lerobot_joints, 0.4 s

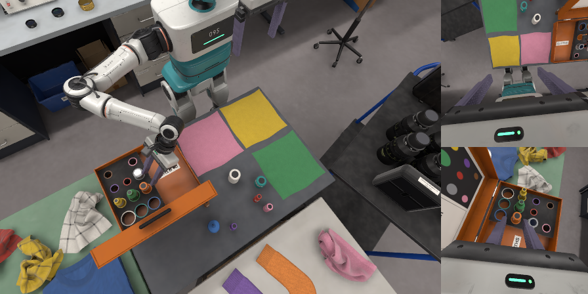R joints 116 67 -116 108 -110 103 121, 441 -492 1005, 6 -56 -83, -100 -10 -1, 45. L joints 151 -5 -113 45 -27 115 -128, 373 -10 1338, 0 0 -100, 0 -100 0, 128. Torso joints 363. Base. Camera 758 -439 1849, -29 26 -92, 58 81 5
{"right_j1.pos": 115.7, "right_j2.pos": 66.8, "right_j3.pos": -115.6, "right_j4.pos": 107.9, "right_j5.pos": -110.5, "right_j6.pos": 103.4, "right_j7.pos": 120.8, "right_grip.pos": 35, "left_j1.pos": 151.3, "left_j2.pos": -5.3, "left_j3.pos": -113.2, "left_j4.pos": 45.4, "left_j5.pos": -26.9, "left_j6.pos": 115.1, "left_j7.pos": -127.6, "left_grip.pos": 100, "t1.pos": 363.1, "forward.pos": 0.0, "left.pos": 0.0, "turn_left.pos": 0.0}

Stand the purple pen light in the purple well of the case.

{"right_j1.pos": 114.9, "right_j2.pos": 55.0, "right_j3.pos": -113.4, "right_j4.pos": 114.0, "right_j5.pos": -105.4, "right_j6.pos": 105.6, "right_j7.pos": 129.8, "right_grip.pos": 35, "left_j1.pos": 151.4, "left_j2.pos": -5.3, "left_j3.pos": -113.2, "left_j4.pos": 45.3, "left_j5.pos": -26.9, "left_j6.pos": 115.2, "left_j7.pos": -127.6, "left_grip.pos": 100, "t1.pos": 362.6, "forward.pos": 0.0, "left.pos": 0.0, "turn_left.pos": 0.0}
